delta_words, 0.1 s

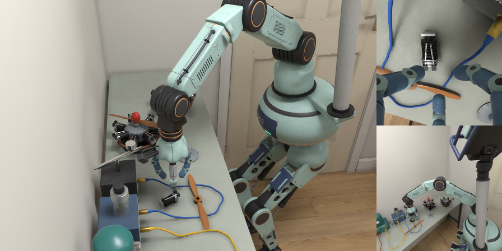R -45 743 813, 0 100 1, -9 -1 100, 42, tips 0 -29 146, 25 15 146, -25 14 147. Base. Camera 1618, 0 57 82, 100 0 0

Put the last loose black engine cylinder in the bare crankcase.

R left 2 down 16 near 18 ccw 1 close 1t500500500i500500500m500500499
